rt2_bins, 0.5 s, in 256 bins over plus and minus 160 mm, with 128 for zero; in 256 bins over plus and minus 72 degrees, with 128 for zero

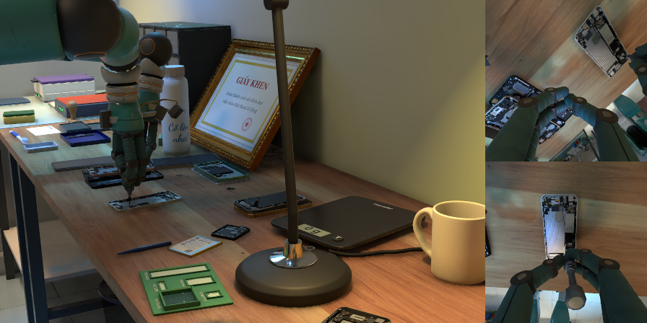R 511 -80 58, 0 -1 -100, 14 -99 1, 3, tips 0 -10 145, 12 9 146, -12 13 145. L 562 49 56, -29 -12 -95, -70 -65 29, 0, tips 0 6 145, 12 -4 146, -12 -3 146. Base. Camera 172 -1256 391, 43 87 -25, 90 -45 -2

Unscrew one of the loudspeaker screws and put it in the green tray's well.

0 128 128 126 128 128 128 255 128 123 131 128 133 130 128 131 130 128 128 128 128 128 128 255 128 128 128 128 128 128 128 128 128 128 128 128
